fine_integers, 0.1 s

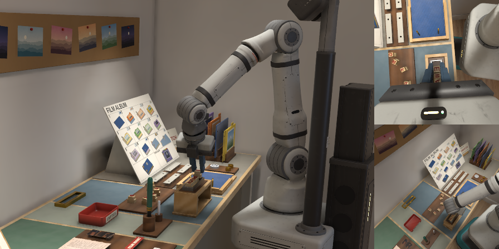R 288 193 119, 10 -43 -90, -98 -22 0, 17. Camera -505 1648 581, 49 -85 -19, -86 -51 4
28758,19321,11862,21963,-17606,5118,1667

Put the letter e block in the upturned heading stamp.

28826,19538,11546,21960,-17616,5114,765
